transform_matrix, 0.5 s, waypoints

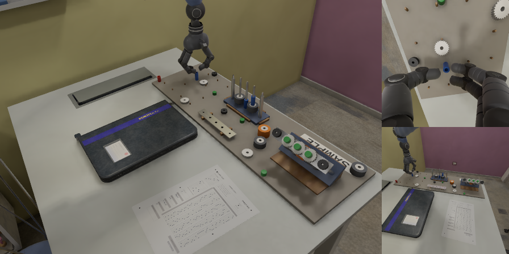R 868 -503 60, -2 3 -100, -62 78 4, 19, tips 0 -21 159, 15 20 160, -15 20 160. Base. Camera -230 -836 705, 72 25 -65, 27 -96 -7
matrix: -0.783 -0.621 -0.024 0.868 -0.621 0.783 0.029 -0.503 0.000 0.038 -0.999 0.060; gripper: 0.019; thumb: 0.000 -0.021 0.159; index: 0.015 0.020 0.160; middle: -0.015 0.020 0.160
base: 0.000 0.000 0.000

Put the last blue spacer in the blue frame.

matrix: -0.783 -0.621 -0.023 0.868 -0.622 0.783 0.029 -0.504 0.000 0.037 -0.999 0.021; middle: -0.015 0.021 0.160
